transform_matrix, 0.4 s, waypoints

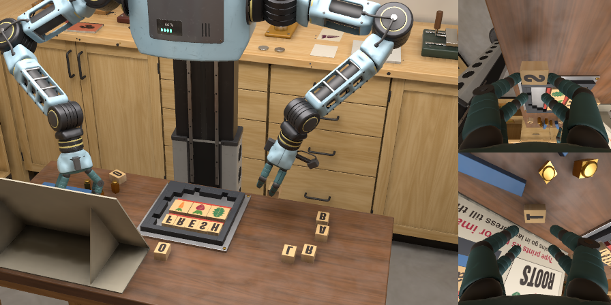R 388 -216 72, 28 19 -94, -57 82 0, 46, tips 19 -31 131, 19 31 131, -19 31 131, -19 -31 131. L 250 243 96, -3 -33 -94, 99 -11 0, 36, tips 19 25 131, 19 -27 131, -19 -18 130, -19 19 129. Base. Camera 1584 391 991, -84 -16 -51, -19 98 0
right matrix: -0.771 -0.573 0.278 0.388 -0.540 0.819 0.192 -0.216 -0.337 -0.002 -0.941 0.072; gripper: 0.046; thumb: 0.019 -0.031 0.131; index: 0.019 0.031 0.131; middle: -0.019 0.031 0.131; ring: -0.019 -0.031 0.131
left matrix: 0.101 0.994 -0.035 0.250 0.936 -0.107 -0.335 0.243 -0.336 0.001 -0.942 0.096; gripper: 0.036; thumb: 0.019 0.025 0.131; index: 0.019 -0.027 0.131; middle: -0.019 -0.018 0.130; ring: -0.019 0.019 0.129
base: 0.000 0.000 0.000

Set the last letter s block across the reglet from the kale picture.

right matrix: -0.771 -0.574 0.277 0.389 -0.541 0.819 0.192 -0.216 -0.337 -0.002 -0.942 0.072; gripper: 0.047; thumb: 0.019 -0.032 0.131; index: 0.019 0.032 0.131
left matrix: 0.096 0.995 -0.032 0.251 0.933 -0.101 -0.344 0.134 -0.346 0.003 -0.938 0.078; gripper: 0.021; thumb: 0.019 0.019 0.130; index: 0.019 -0.016 0.129; middle: -0.019 -0.016 0.129; ring: -0.019 0.018 0.129
